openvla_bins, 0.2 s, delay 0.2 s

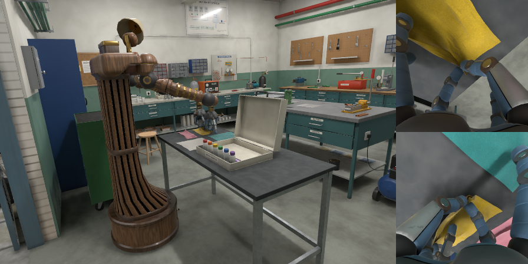R 132 -23 2219, 5 97 25, -96 11 -24, 0, tips 0 2 176, 116 0 177, 0 21 175, -116 0 176. L 24 -60 2390, 5 97 25, -93 14 -34, 0, tips 0 9 177, 116 0 177, 0 -10 177, -116 0 177. Base. Camera 590, -5 -97 -26

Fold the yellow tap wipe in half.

128 128 128 128 128 128 0 128 122 131 131 128 126 128 131 130 125 128 127 128 128 129 128 128 128 0 128 133 131 131 128 127 128 123 131 126 128 127 128 128 128
